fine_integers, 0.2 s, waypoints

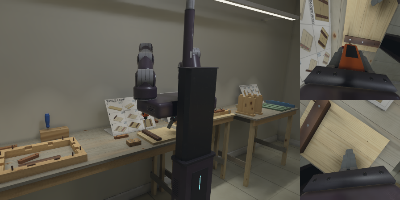R 345 -220 881, 29 29 -91, 71 -71 0, 0. L 415 -39 1018, 0 -2 -100, -100 0 0, 46. Base. Camera -877 774 1414, 82 -54 -20, -55 -84 2
34502,-21984,88104,-27013,-11150,-5765,0,41493,-3911,101766,22122,-22018,219,4617,0,0,0

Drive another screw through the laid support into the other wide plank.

34377,-21956,89765,-26990,-11156,-5775,30,40196,-1513,103466,22129,-22031,220,3636,-26,-14,1
